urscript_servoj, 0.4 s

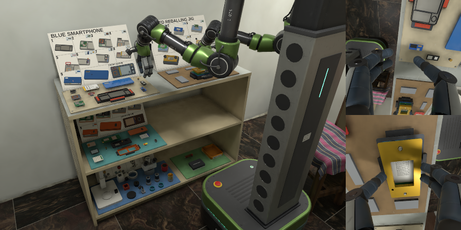R joints -35 5 96 -24 -69 -140, 488 11 815, -1 1 -100, -100 6 1, 61, tips 0 -40 145, 12 39 147, -12 38 146. L joints 31 -3 116 20 -79 151, 452 401 885, -1 0 -100, 100 -1 -1, 39, tips 0 28 145, 12 -28 147, -12 -28 146. Torso joints 642. Base. Camera -633 920 1365, 73 -45 -52, -53 -85 0
servoj([-0.6039, 0.0802, 1.6762, -0.4253, -1.2108, -2.4391]) # right
rq_move(131) # right
set_thumb([0.000, -0.040, 0.145]) # right
set_index([0.012, 0.039, 0.147]) # right
set_middle([-0.012, 0.038, 0.146]) # right
servoj([0.5398, -0.0442, 2.0237, 0.3471, -1.3742, 2.6311]) # left
rq_move(177) # left
set_thumb([0.000, 0.028, 0.145]) # left
set_index([0.012, -0.028, 0.147]) # left
set_middle([-0.012, -0.028, 0.146]) # left
set_torso([0.642])
set_base([0.000, 0.000, 0.0000])

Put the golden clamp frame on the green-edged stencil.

servoj([-0.6054, 0.0786, 1.6448, -0.4318, -1.1811, -2.4225]) # right
rq_move(162) # right
set_thumb([0.000, -0.029, 0.144]) # right
set_index([0.012, 0.029, 0.145]) # right
set_middle([-0.012, 0.028, 0.145]) # right
set_index([0.012, -0.027, 0.147]) # left
set_base([0.000, 0.000, -0.0001])
